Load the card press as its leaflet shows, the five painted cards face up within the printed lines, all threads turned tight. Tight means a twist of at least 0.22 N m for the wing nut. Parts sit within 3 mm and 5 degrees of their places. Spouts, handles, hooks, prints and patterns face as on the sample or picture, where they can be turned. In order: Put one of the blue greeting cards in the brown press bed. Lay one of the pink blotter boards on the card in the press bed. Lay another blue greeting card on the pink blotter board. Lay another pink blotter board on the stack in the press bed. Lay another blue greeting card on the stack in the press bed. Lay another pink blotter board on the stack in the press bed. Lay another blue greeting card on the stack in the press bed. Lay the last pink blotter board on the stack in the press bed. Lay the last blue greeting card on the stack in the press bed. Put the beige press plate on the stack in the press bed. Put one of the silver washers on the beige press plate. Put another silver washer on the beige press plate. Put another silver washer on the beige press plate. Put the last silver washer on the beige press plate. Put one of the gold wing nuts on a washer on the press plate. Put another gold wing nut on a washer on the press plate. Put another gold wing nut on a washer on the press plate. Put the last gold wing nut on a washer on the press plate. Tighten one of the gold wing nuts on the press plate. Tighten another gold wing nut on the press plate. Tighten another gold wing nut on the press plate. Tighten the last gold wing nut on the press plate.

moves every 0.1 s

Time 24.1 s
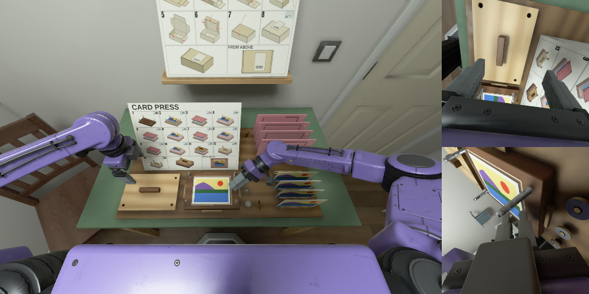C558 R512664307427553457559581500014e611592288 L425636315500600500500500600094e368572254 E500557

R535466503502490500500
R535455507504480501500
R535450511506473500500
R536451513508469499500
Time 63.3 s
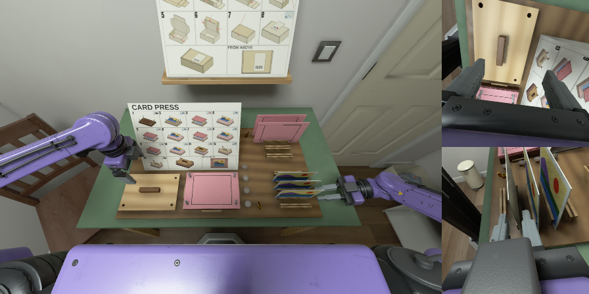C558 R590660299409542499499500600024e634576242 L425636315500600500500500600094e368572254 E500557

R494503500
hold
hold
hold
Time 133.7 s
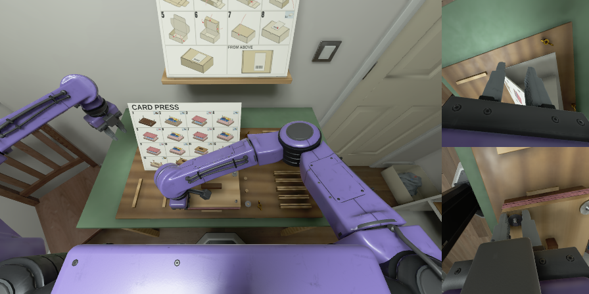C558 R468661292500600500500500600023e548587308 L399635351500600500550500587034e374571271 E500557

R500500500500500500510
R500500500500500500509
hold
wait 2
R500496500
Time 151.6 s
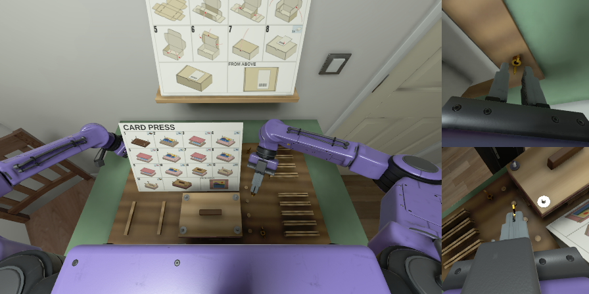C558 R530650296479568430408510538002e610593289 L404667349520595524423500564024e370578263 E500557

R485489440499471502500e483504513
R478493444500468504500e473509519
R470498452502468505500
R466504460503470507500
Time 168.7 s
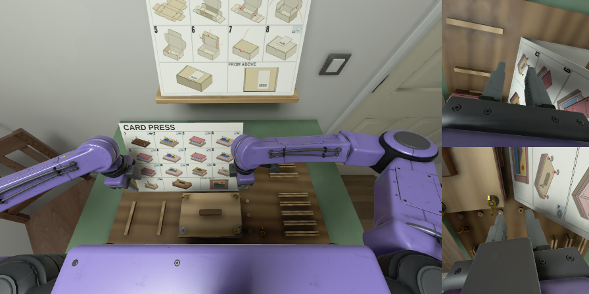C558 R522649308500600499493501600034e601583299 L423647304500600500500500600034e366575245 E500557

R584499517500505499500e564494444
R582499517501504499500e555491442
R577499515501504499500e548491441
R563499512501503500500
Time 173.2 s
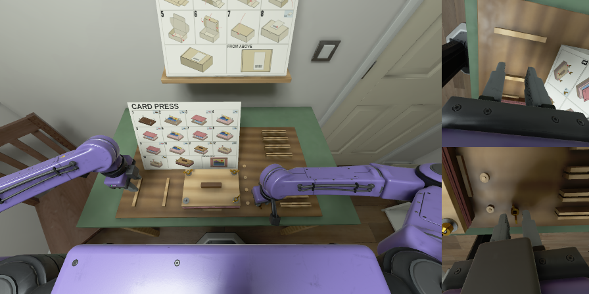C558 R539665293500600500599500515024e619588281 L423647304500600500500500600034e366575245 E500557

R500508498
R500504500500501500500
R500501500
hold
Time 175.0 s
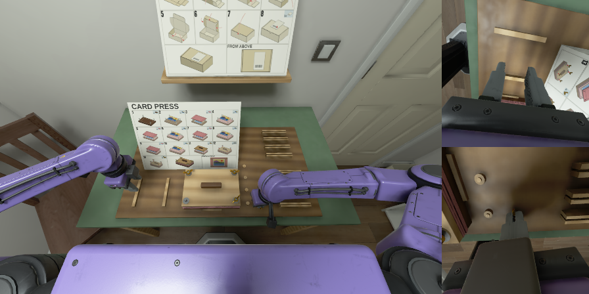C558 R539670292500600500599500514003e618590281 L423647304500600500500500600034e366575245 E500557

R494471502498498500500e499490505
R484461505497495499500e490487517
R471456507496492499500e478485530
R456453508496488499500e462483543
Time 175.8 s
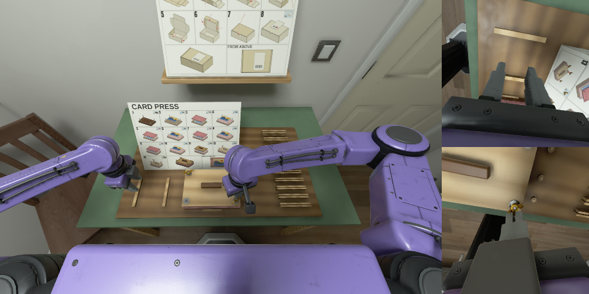C558 R511645295501600496591501541003e597581301 L423647304500600500500500600034e366574245 E500557

R426501493504479503500e427508528
R425511494504479502500e424517519
R425517495503480502500e425520511
R427515497502480501500e427518504
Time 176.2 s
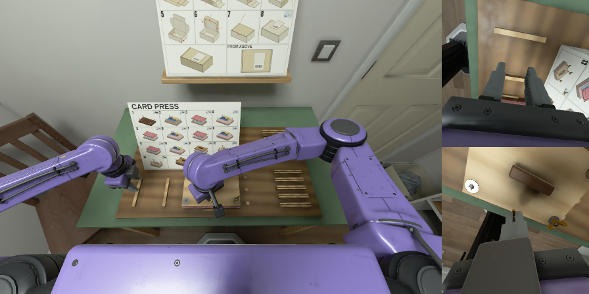C558 R487648293500600499579500561003e572585309 L423647304500600500500500600034e366575245 E500557

R431511498501481501500e432516498
R444508499501485501500e446512495
R460509500500489501500e462510494
R478509501e479509495
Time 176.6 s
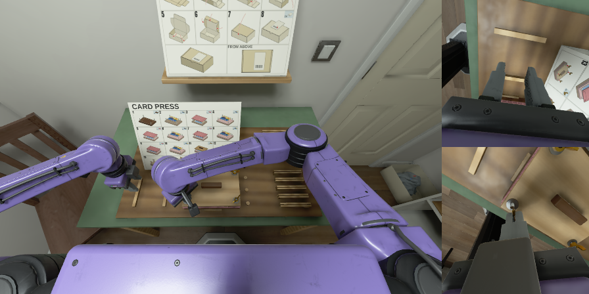C558 R469651293501600500568500574003e552589309 L423647304500600500500500600034e367575245 E500557

R491509501
R498506501
hold
R500502500
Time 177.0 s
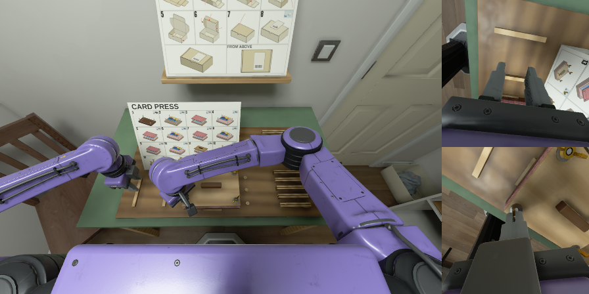C558 R467653293500600500567500574003e550591308 L423647304500600500500500600034e366575245 E500557

hold
hold
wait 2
R501501500
R500503500
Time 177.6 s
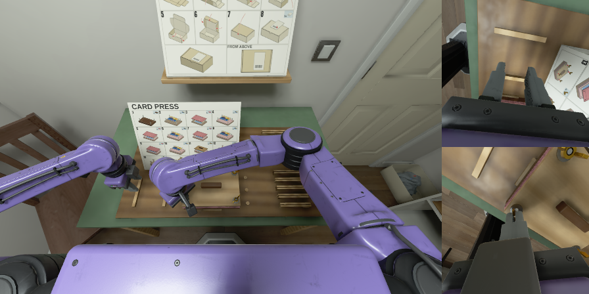C558 R467653293500600500567500574003e550591308 L423647304500600500500500600034e366575245 E500557

R500505500
R500506501
R501507500501499500500
R500500500500500500500
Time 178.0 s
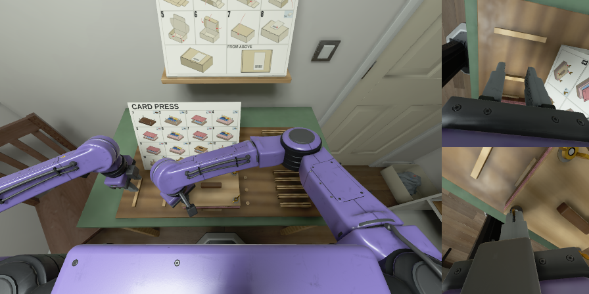C558 R467655293500600500567500574003e550592308 L423647304500600500500500600034e366575245 E500557

R500499500500500500500
hold
hold
hold
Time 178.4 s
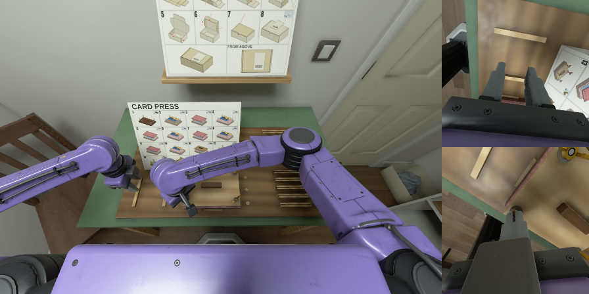C558 R467655293500600500567500574003e550591308 L423647304500600500500500600034e366575245 E500557

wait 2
R500499500
R500497500
R500498500
R500501500
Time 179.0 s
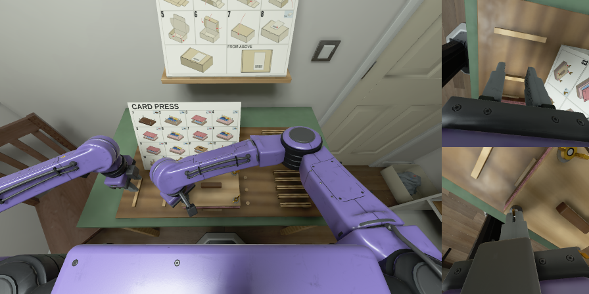C558 R467654293500600500567500574003e550591308 L423647304500600500500500600034e366575245 E500557

R500505500
R500507500
R500507500
R500506500
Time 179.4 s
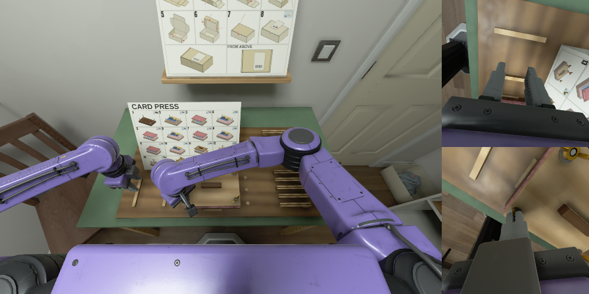C558 R467656293500600500567500574003e550592308 L423647304500600500500500600034e366575245 E500557

R500504500
hold
R500500500
hold
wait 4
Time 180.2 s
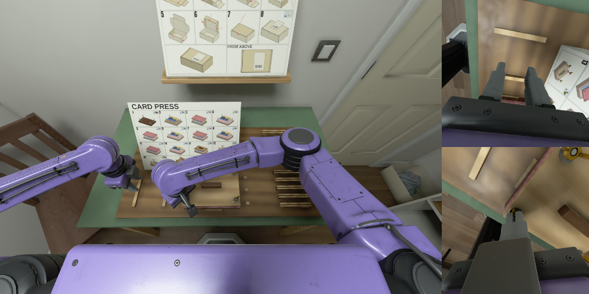C558 R467657293500600500567500574003e550592308 L423647304500600500500500600034e366575245 E500557

R500501500500523500500e498495501 L506501501498500499512
R500501499500546500500e497490502 L515502503497500499500
R500502499500564500500e497486503 L530503505494500498500
R500502499500566500500e498485503 L540504507494500498500
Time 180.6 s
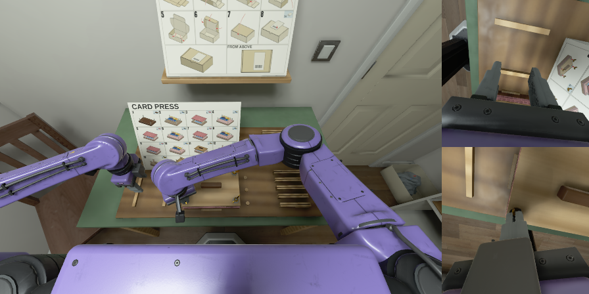C558 R467657293500600500594500534003e549589308 L429648305502600495500505600046e367574251 E500557

R500502499500549500500 L533503505495500499500
R500501499500528500500 L520502502497500499500
hold
hold
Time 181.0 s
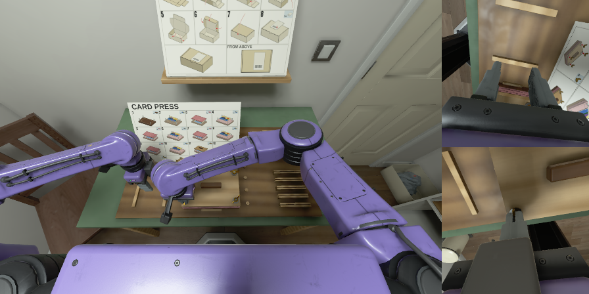C558 R467657293500600500600500500003e548586309 L436648306503600492500508600046e370574261 E500557

L500499500
hold
hold
R500502499500511500500e500501500
R500502499500521500527
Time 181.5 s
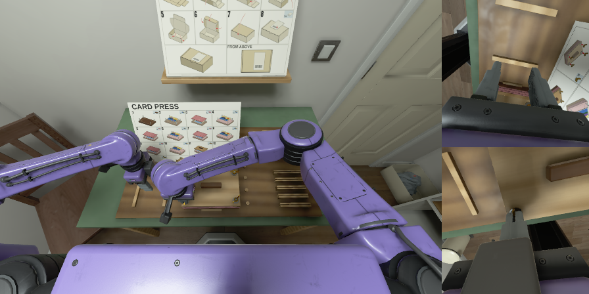C558 R467657293500600500600500498003e548586309 L436648306503600492500508600046e370574261 E500557

R501502499500520500500
R500501500500512500500
hold
R500499500
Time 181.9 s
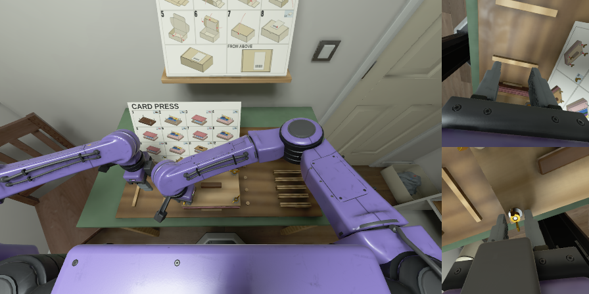C558 R467657293500600500598500480030e548584309 L436648306503600492500508600046e370574261 E500557

R500496500
R501492500500499500516
R505486501500494500500e507495502
R511483503500487500500e514495503
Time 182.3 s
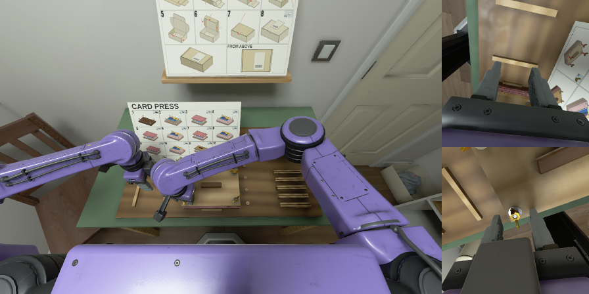C558 R468655293500600500598500481046e548583309 L436648306503600492500508600046e370574261 E500557

R522484506500474500500e526498504
R533488509500461500500e535503503
R542493511500451500500e545506502
R546496512500446500500e549510499
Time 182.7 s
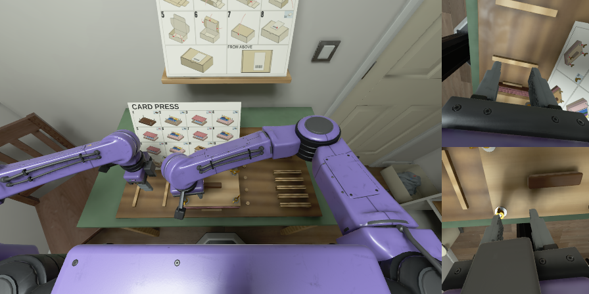C558 R477651295500600500598500519046e559584310 L436648306503600492500508600046e370574261 E500557

R547498513500444499500e550512496
R548499513500442499500e550513492
R548501513500442499500e550512489
R548502513500442499500e551513485 L503501500
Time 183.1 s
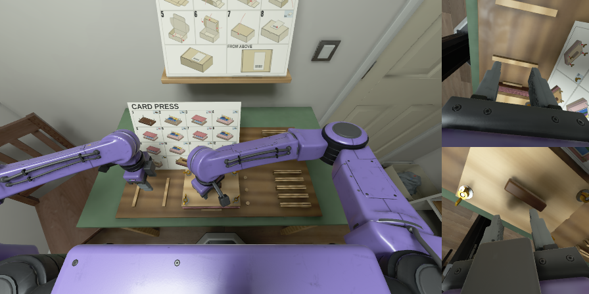C558 R493650300500600500566500575046e576588308 L436648306503600492500508600046e370574261 E500557

R546504512500445499500e547512483 L521502502
R543507511500449499500e543513481 L542503505501500501500
R534512509500460500500 L558504506503500502500
R524516507500471500500 L564505507505500502500
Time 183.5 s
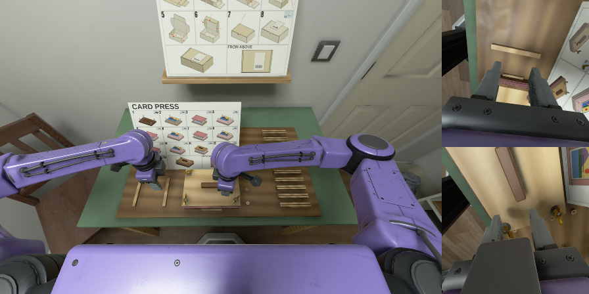C558 R507652304500600500513500599046e591592302 L447649308502600493500507600046e374574272 E500557

R513515504500484500500 L562507505506499502500e538505556
R507512501 L555509504506499501500
R511507502 L541513502
R520504501 L527515502503500500500
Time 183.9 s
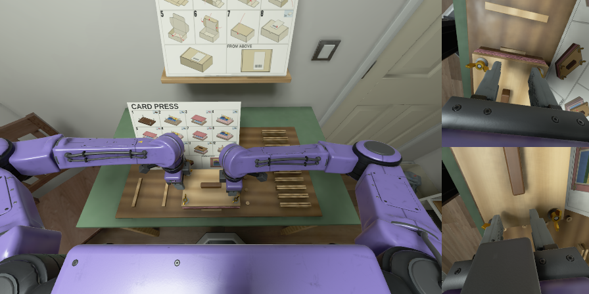C558 R511656305500600500499500600046e595594299 L465652309500600499499501600046e387576289 E500557

R528501497e526499484 L515515501
R530501491 L505512501
R525500484 L491507501
R516500479 L479503503
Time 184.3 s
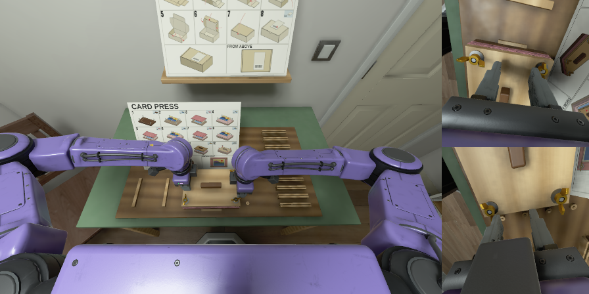C558 R520657302499600500499500600045e603594294 L468656310499600500499500600046e389578292 E500557

R503500479 L473501509
R491500480 L475500515
R480500486e480506512 L485500519e493501492
R471500494e471507517 L496500521
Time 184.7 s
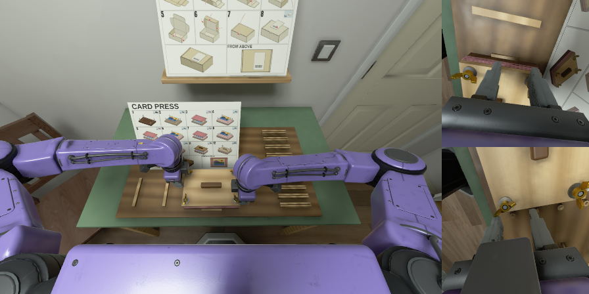C558 R519657297500600500499500600045e603594295 L460656314500600500499500600045e385577287 E500557

R467500503e467506518 L508500520
R467500510e467503517 L518500515
R473499517e475502512 L527500506
R484499521e484501507 L533500498
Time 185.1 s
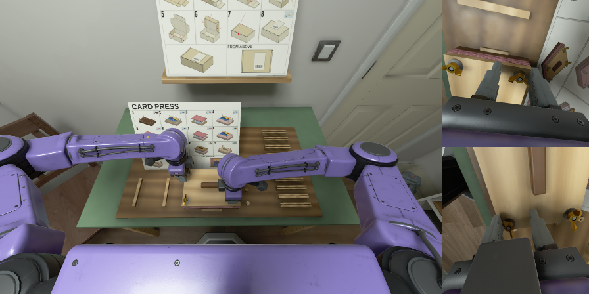C558 R509657298500600500499500600046e593596300 L465657319499600500499500600046e390578292 E500557

R498499521e497500501 L533499490
R511500519e509499496 L529499484
R522500513e520499490 L517500480
R529500506 L506500479
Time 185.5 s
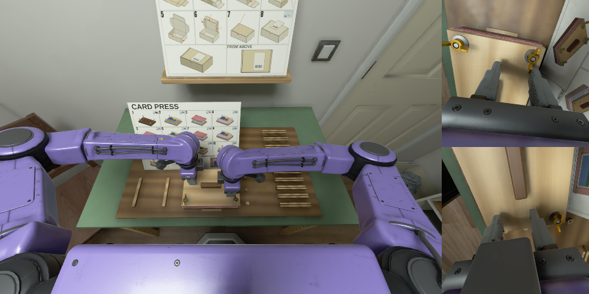C558 R510657304500600500499500600046e593596299 L474656315499600500499500600046e395578297 E500557

R533500497 L492500480
R533500489 L482500484
R526500482 L473500492
R515500478e515500489 L468500500e473500475
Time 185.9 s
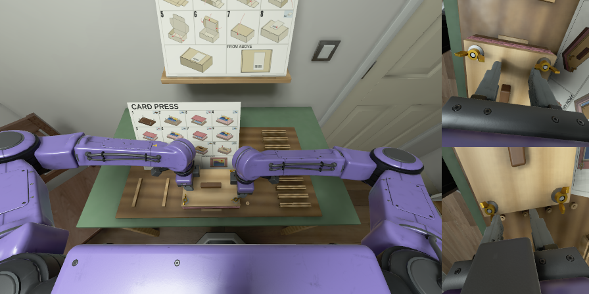C558 R520657302499600500499500600045e603594294 L469657309500600500499500600046e390577293 E500557

R501500479e501503497 L467500509
R489501481e490505505 L471500515
R478500487e478505513 L482500520500500500500
R470500494e470506518 L493500521
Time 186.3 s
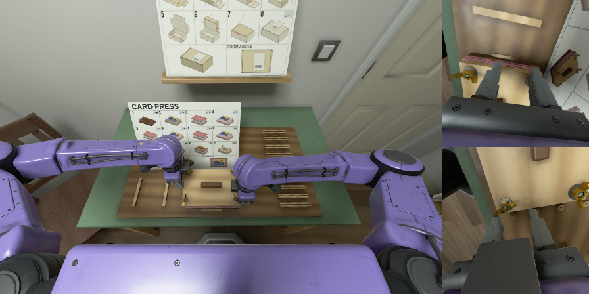C558 R519657296500600500499500600045e602595295 L461657313500600500499500600045e385577287 E500557

R467500504e467504519 L506500520
R467500511500500500500e468504517 L517500516
R475500518e476502512 L526500509
R485500521e486500507 L532500501
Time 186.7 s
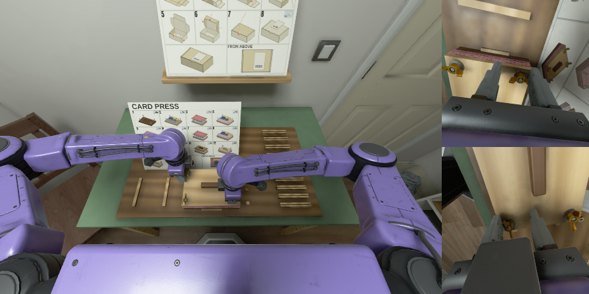C558 R509657298501600500499500600046e593596300 L464657318500600500499500600046e389577291 E500557

R500500521e499500500 L533500492
R512500519 L530500485
R524500512 L520500480
R530500505 L508500479
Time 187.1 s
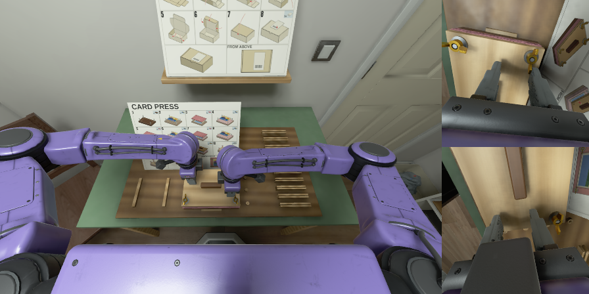C558 R510657304500600500499500600046e594596299 L474657315500600500499500600046e395578297 E500557

R533500496e532497482 L495500480
R532500490e530498481 L486500483
R522500489 L486500489
hold
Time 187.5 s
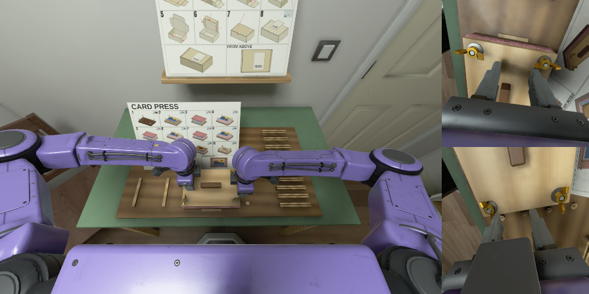C558 R520657303500600500499500600046e603595294 L471657309500600500499500600046e392577294 E500557

R503500497
hold
hold
hold
